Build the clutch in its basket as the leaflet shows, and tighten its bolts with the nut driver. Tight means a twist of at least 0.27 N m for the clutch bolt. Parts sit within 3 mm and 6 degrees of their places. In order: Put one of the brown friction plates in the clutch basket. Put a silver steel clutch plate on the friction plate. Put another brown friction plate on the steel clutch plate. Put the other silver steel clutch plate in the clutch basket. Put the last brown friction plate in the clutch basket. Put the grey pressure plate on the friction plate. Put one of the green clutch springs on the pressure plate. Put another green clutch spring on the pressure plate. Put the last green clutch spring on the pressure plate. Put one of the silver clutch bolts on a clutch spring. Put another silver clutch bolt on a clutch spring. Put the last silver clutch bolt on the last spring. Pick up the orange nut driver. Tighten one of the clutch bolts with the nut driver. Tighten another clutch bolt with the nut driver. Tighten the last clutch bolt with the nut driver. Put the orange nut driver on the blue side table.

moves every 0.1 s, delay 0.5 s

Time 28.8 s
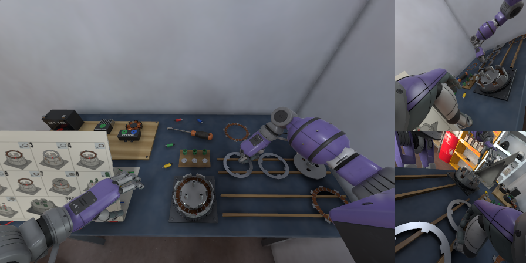C548 R554635329504600501406504466004t518533606i518559607m506543567r490540559e600577274 L454607282523592531445539426070t515496625i521411625m504411625r488410622e391568186

R496485497498500501500
R493480494497500501500
R489474491495500501500
R486470489493500501500
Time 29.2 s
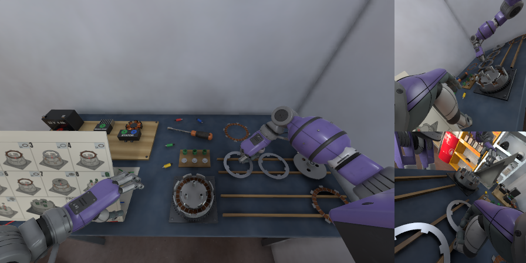C548 R554633329504600501406504466004t518533606i518559608m506544564r490542557e601576274 L454607282523592531445539426070t515496625i521411625m504411625r488410622e391568186

R483470488492500502500
R480475485494502502500
R474480480496505501500
R469487474497508501500
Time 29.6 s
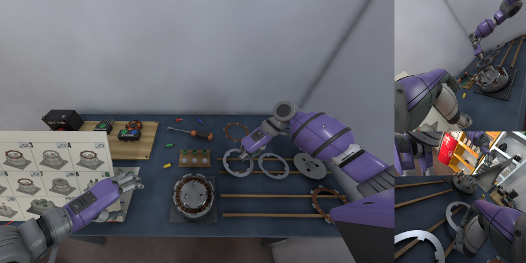C548 R552626327503600498406502466004t518533606i518559608m506544563r490542557e602575274 L454607282523592531445539426070t515496625i521411625m504411625r488410622e391568186

R463494469498511501500
R461499467499512501500
R458501466500513500500t499502498i501494497r500501500
R459501466500513500500
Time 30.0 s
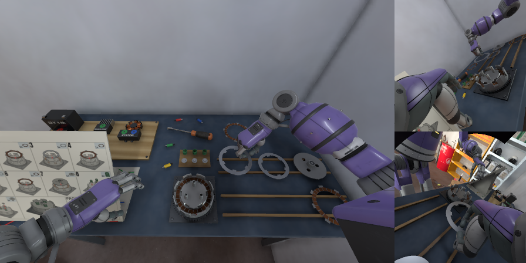C548 R544614321501599489405497467004t518533606i518559608m506544563r490542557e602574275 L454607282523592531445539426070t515496625i521411625m504411625r488410622e391568186

R460501467500512501500t498500499i501496498m500500502r500500501
R464501470500511501500m500500503r500499502
R473500478500509501500r500499502
R483500486499506501500m500500502r500499502
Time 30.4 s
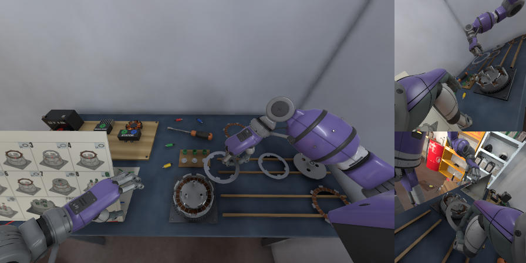C548 R529612309499599488402497482004t518533606i518559608m506544563r490542557e603577270 L454607282523592531445539426070t515496625i521411625m504411625r488410622e391568186

R492500494t500501500
hold
hold
hold
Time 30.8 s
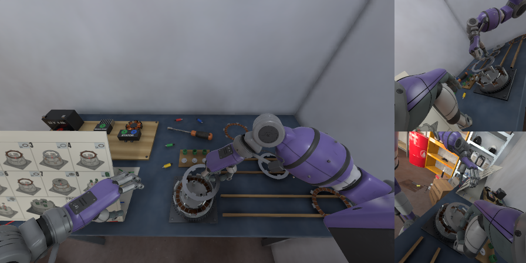C548 R513612296497599488400497499004t517533605i518559608m506544566r490542558e599583267 L454607282523592531445539426070t515496625i521411625m504411625r488410622e391568186

hold
hold
hold
R501509500500499501500
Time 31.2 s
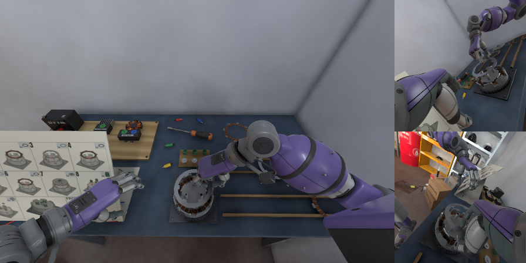C548 R510612293496599488400496503004t516533605i518559608m506544567r490541560e598584267 L454607282523592531445539426070t515496625i521411625m504411625r488410622e391568186

R501518500500498502500
R501520500
R500516500500499501500
R500514500
R500514500
R500514500
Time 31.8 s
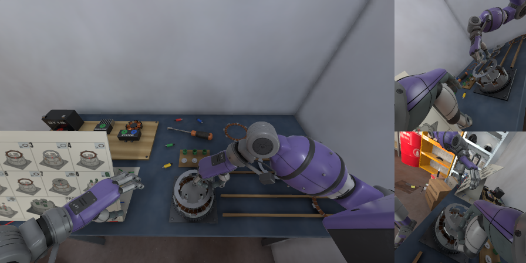C548 R510616293495599487400495501004t516533605i518559608m506544567r490541560e598585265 L454607282523592531445539426070t515496625i521411625m504411625r488410622e391568186

R500513500
R500508500
hold
hold
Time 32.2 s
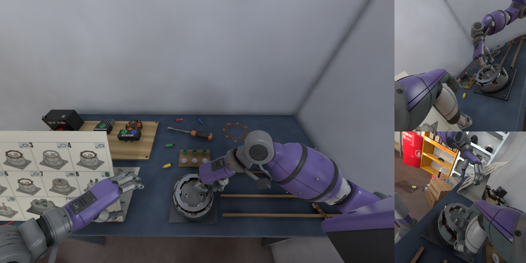C548 R510622293494599487400494500004t516533605i518559608m506544567r490541560e598586263 L454607282523592531445539426070t515496625i521411625m504411625r488410622e391568186

hold
hold
Ri500498499
Ri500499500
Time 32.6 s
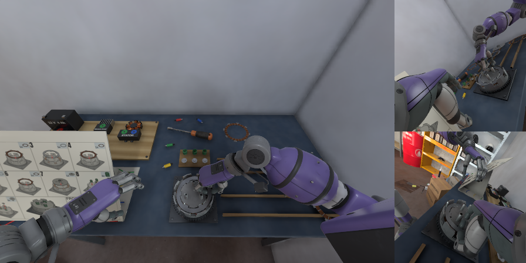C548 R510626293494599487400494500004t517533605i518559608m506544567r490541560e598587262 L454607282523592531445539426070t515496625i521411625m504411625r488410622e391568186

Rt500499500i500501500
Rt500498501i500502500
Rt500497500i500503500
Rt499496501i499503500
Rt499493501i499505500m500499503r500499502
Rt499493501i499504499m500499505r500499504
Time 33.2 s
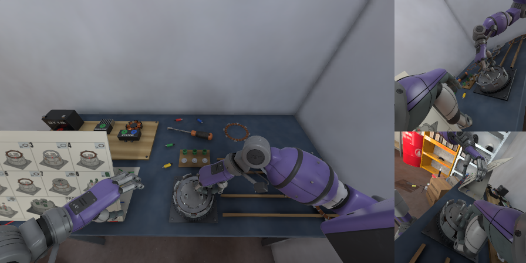C548 R510626293494599487400494500004t517533605i518560609m506544567r490541560e598587262 L454607282523592531445539426070t515496625i521411625m504411625r488410622e391568186

Rt499494501m500500505r500499505
Rt500499500m500500504
Rt501503500r500500502
Rr500500501
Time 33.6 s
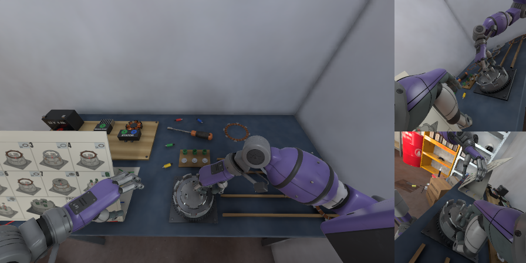C548 R510626293494599487400494500009t517530605i518563609m506544567r490541560e598587262 L454607282523592531445539426070t515496625i521411625m504411625r488410622e391568186

hold
Rr500500501
hold
R500493500t499496500i499504500
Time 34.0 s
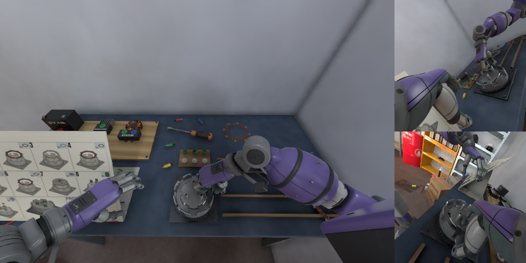C548 R510626294494599487400494500016t517524606i517567608m506543573r490540565e598587262 L454607282523592531445539426070t515496625i521411625m504411625r488410622e391568186

R500481500
R503474508503503501500i500503500
R508476521507507502500i500501500
R514483535511513502500
R519490548515518503500e512493490
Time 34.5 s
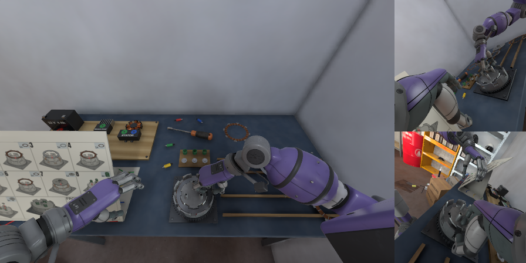C548 R510625293494599487400494500014t517526606i517568608m506543574r490540566e598586262 L454607282523592531445539426070t515496625i521411625m504411625r488410622e391568186

R522495554517519504500e509498486
R523497557519520504500
R522499557519521504500
R521501557519521504500
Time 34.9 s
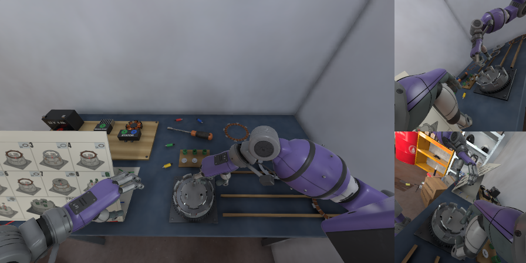C548 R513616302492600497401492510019t517523606i517571608m506543574r490540566e601582263 L454607282523592531445539426070t515496625i521411625m504411625r488410622e391568186

R521504558512520502500
R522508561500521501500
R521511561490520500500
R521514562486520500500
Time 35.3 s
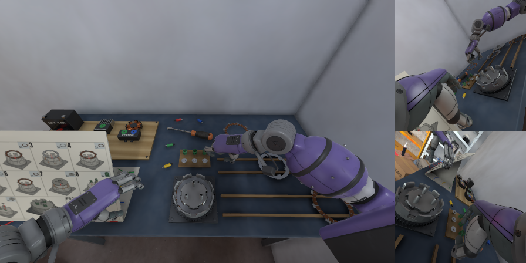C548 R522614326489596525408481534019t517523606i517571608m506543574r490540566e603583258 L454607282523592531445539426070t515496625i521411625m504411625r488410622e391568186

R520516560485519500500
R520517560485519501500
R518518557486518501500
R516519551487516500500
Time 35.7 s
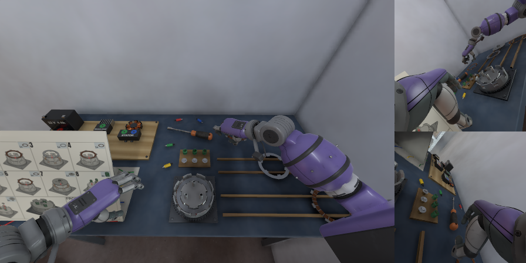C548 R531616351495595530422478558019t517523606i517571608m506543574r490540566e596587265 L454607282523592531445539426070t515496625i521411625m504411625r488410622e391568186

R512520537490512500500
R506522519495507500500
R502519507
R500511502
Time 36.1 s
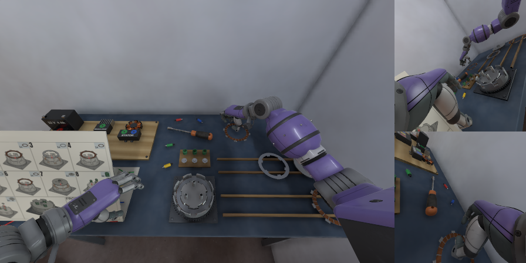C548 R540623374499600509440492580019t517523606i517571608m506543574r490540566e582585283 L454607282523592531445539426070t515496625i521411625m504411625r488410622e391568186

hold
R499501500500500499500
R500500499
hold
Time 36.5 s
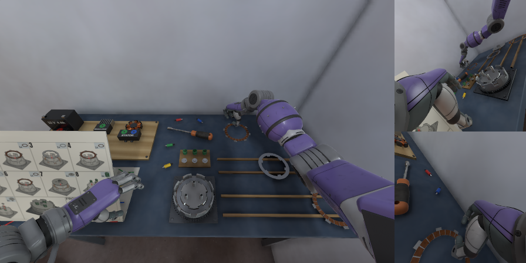C548 R543632384499600500450500587019t517523606i517571608m506543574r490540566e573582292 L454607282523592531445539426070t515496625i521411625m504411625r488410622e391568186

hold
hold
R500505500
R500511500
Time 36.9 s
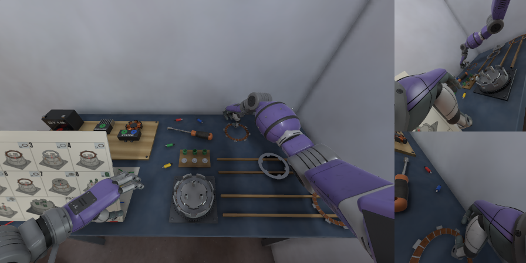C548 R543632384500600500450500587019t517523606i517571608m506543574r490540566e573582292 L454607282523592531445539426070t515496625i521411625m504411625r488410622e391568186

R499513500
R499511500
R500506500
hold
hold
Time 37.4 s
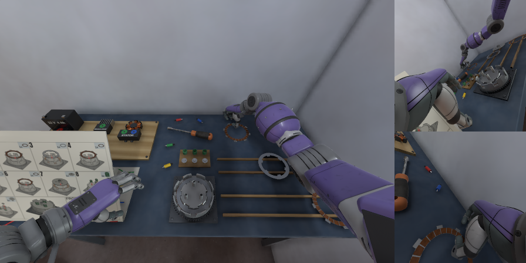C548 R543634384500600500450500587019t517523606i517571608m506543574r490540566e572582292 L454607282523592531445539426070t515496625i521411625m504411625r488410622e391568186

Rt501505500i501495501
hold
hold
Ri500495500
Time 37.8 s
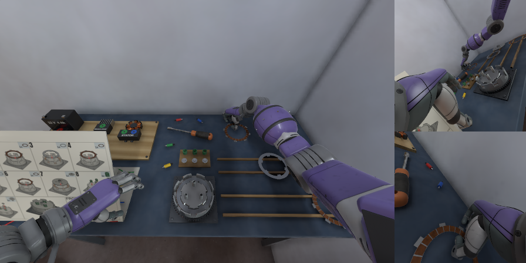C548 R543637384500600500450500587019t517523606i517570607m506543574r490540566e571582292 L454607282523592531445539426070t515496625i521411625m504411625r488410622e391568186

Rt500501500i500495500
Rt500502500i500495500
Rt500503500i500496501
Rt500504500i500496501
Ri500498500
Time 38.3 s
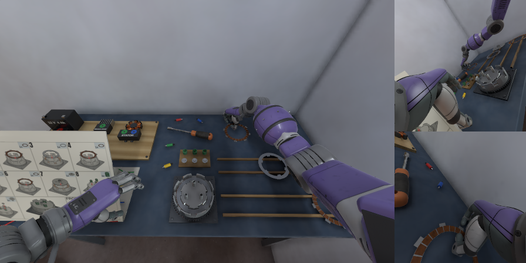C548 R543637384500600500450500587011t518528606i518565607m506543574r490540566e571582292 L454607282523592531445539426070t515496625i521411625m504411625r488410622e391568186

Rt500502498i500498498r500500499
Rt501505497i501495497m500500497r500500497
Rt501507496i502492496
Rm500500497r500500497
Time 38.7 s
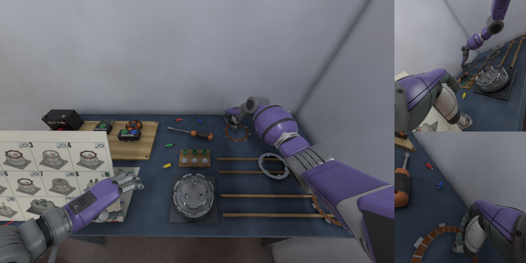C548 R543637384500600500450500587006t517530607i518560608m506543574r490540566e571582292 L454607282523592531445539426070t515496625i521411625m504411625r488410622e391568186

Rm500500497r500500497
Rm500500497r500500497
Rm500500497r500500497
hold
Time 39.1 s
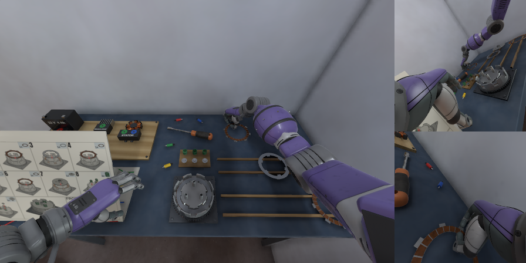C548 R543637384500600500450500587006t518531607i518561608m506543571r490540564e571582292 L454607282523592531445539426070t515496625i521411625m504411625r488410622e391568186

R500500500m500500497r500501497
R500496500
R500492500m500500497
R500489499m500501498r500501499
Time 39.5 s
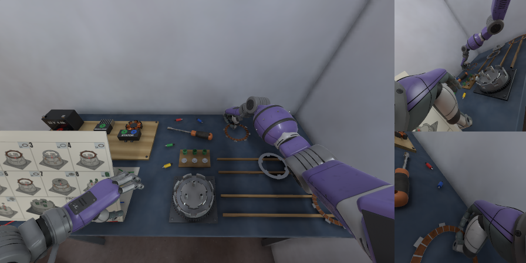C548 R543637384500600500450500587006t518531607i519561608m506543567r490540560e571582292 L454607282523592531445539426070t515496625i521411625m504411625r488410622e391568186

R499488497
R496486494501500501500
R493482490m500501499r500501499
R490477484501500501500
R487474481501500501500
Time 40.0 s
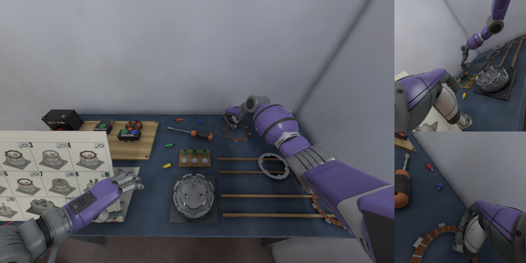C548 R543635384500600500450500587006t518531607i519560608m506544564r490541557e572582292 L454607282523592531445539426070t515496625i521411625m504411625r488410622e391568186

R486473479501500501500
R486474479501500501500
R485476478501499501500
R483480474501499501500
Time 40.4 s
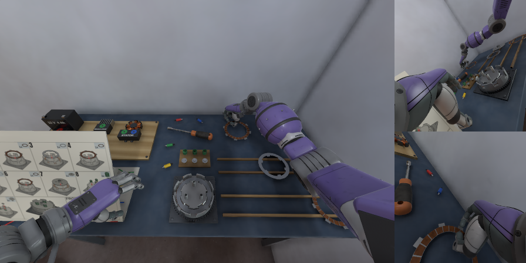C548 R541628381499600501450499587006t518531607i519560608m506545563r490542556e576583289 L454607282523592531445539426070t515496625i521411625m504411625r488410622e391568186

R480484470501498501500
R476490465500496500500
R473495461499495500500e499511485
R470499457499495500500
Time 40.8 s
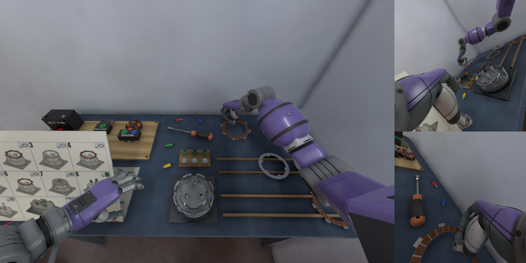C548 R535617372498600504450496587007t518531607i519560608m506545562r490543556e580585284 L454607282523592531445539426070t515496625i521411625m504411625r488410622e391568186

R470501456499495500500
R470501456499495500500
R470501456500495500500
R470501456500495500500
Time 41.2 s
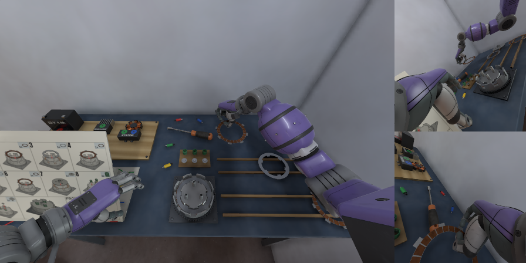C548 R526611360498600505447494585007t518531607i519560608m506545562r490543556e582589279 L454607282523592531445539426070t515496625i521411625m504411625r488410622e391568186

R470501456499495500500
R470501457499495500500
R470501457499495500500
R470501457500495500500
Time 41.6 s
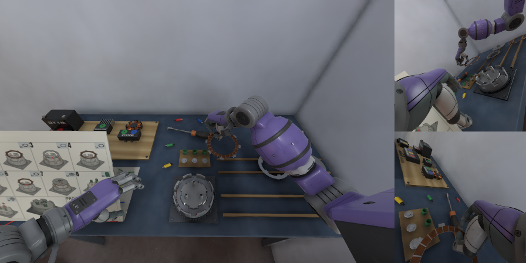C548 R514611341497600505441495581007t518531607i519560608m506545562r490543556e580594272 L454607282523592531445539426070t515496625i521411625m504411625r488410622e391568186

R471500458500495500500
R475500462499495500500
R480500471
R487501482500498500500
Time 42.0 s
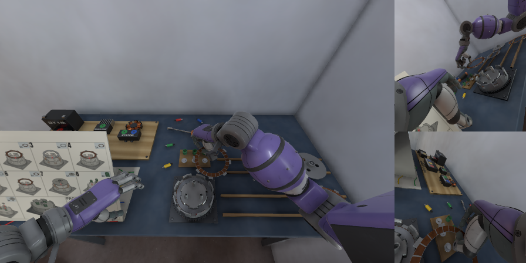C548 R502612323497600504436495577007t518531607i519560608m506545562r490543556e575598267 L454607282523592531445539426070t515496625i521411625m504411625r488410622e391568186

hold
hold
hold
R500500500
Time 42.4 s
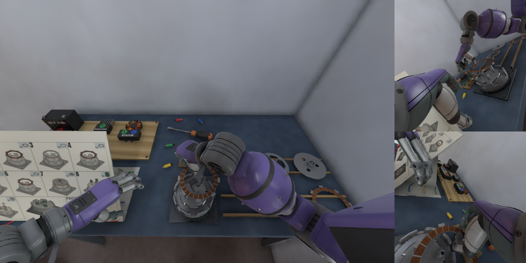C548 R491612307497600504431495572007t518531607i519560608m506545562r490543556e569602263 L454607282523592531445539426070t515496625i521411625m504411625r488410622e391568186

hold
hold
R500509500498499501500
R500517500496499502500
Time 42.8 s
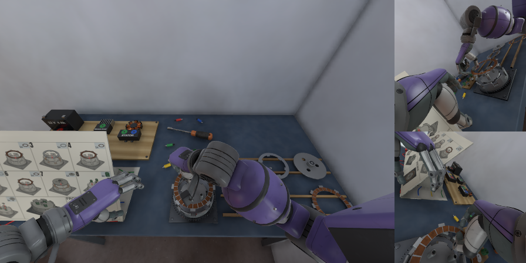C548 R488612304497600504430495571007t518531607i519560608m506545562r490543556e568603263 L454607282523592531445539426070t515496625i521411625m504411625r488410622e391568186

R500520500
R500517500498500501500
R500515500
R500514500
R500514500
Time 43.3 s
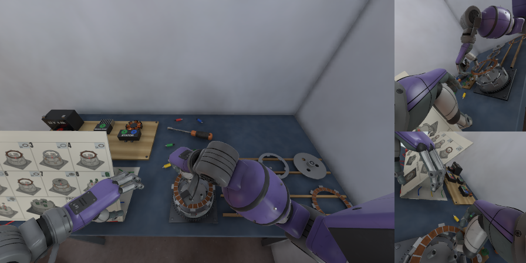C548 R488614304496600502430495571007t518531607i519560608m506545562r490543556e569603261 L454607282523592531445539426070t515496625i521411625m504411625r488410622e391568186

R500513500
R500509500
hold
hold
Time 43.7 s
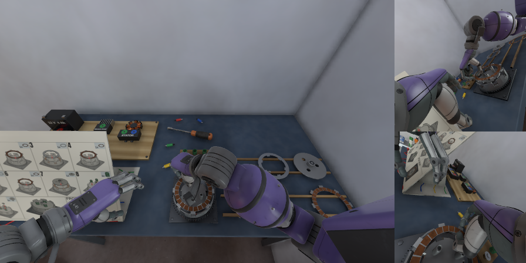C548 R488621304495600500430496571007t518531607i519560608m506545562r490543556e571603258 L454607282523592531445539426070t515496625i521411625m504411625r488410622e391568186

hold
hold
Rt500503498i500496498
Rt501500500i500499500
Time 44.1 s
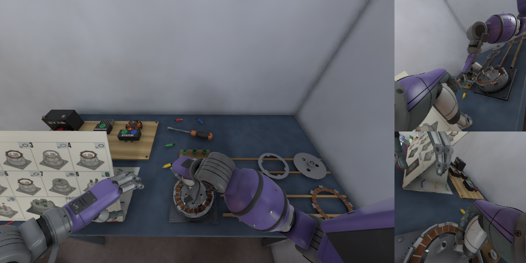C548 R488626304494600500430496571007t518531607i519560608m506545562r490543556e572603257 L454607282523592531445539426070t515496625i521411625m504411625r488410622e391568186

Rt500499500i500501500
Rt500498500i500502500
Rt500497500i500504500m500500501
Rt499495500i499506500m500499505r500498505
Rt499497500m500499506r500499505
Ri499503500m500500506r500500506
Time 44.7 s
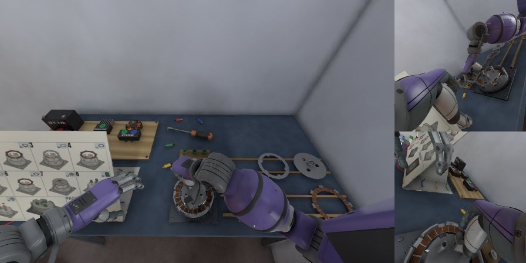C548 R488626304494600500430496571007t519531607i519560608m506545562r490543556e572604257 L454607282523592531445539426070t515496625i521411625m504411625r488410622e391568186

Rm500500506r500499505
Rm500499505r500499505
Rt499500499r500499503
Rm500500502
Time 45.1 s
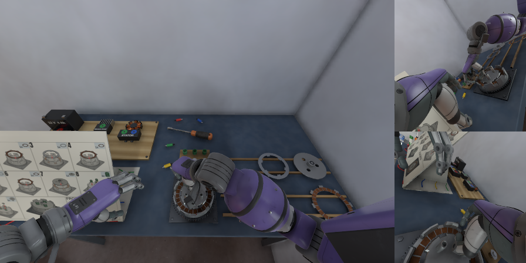C548 R488626304495600500430496571013t518527607i518566608m506544566r490541558e572603257 L454607282523592531445539426070t515496625i521411625m504411625r488410622e391568186

hold
hold
R500490500
R500480501
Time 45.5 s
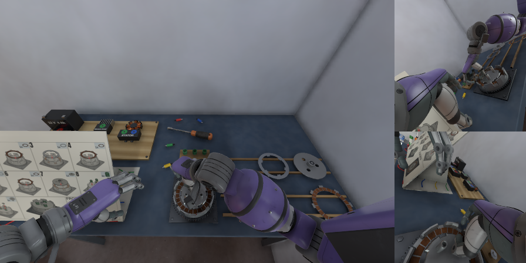C548 R488626304495600500430496571014t518526607i518567608m506544573r490540565e572604257 L454607282523592531445539426070t515496625i521411625m504411625r488410622e391568186

R502473504501499500500
R505473510502499501500
R510477520504498502500
R513483529505497503500
R516487535506496504500
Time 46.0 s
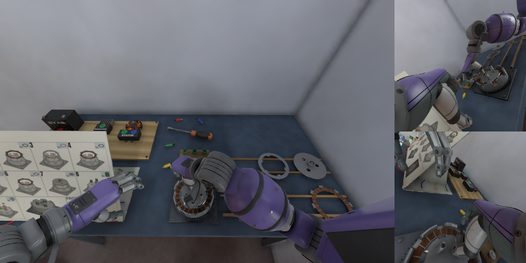C548 R488622304494600500430496571014t517526606i518567608m506544574r490540566e571603258 L454607282523592531445539426070t515496625i521411625m504411625r488410622e391568186

R516490534506496504500
R513493528505497503500
R509495520503498502500
R505497511502499501500
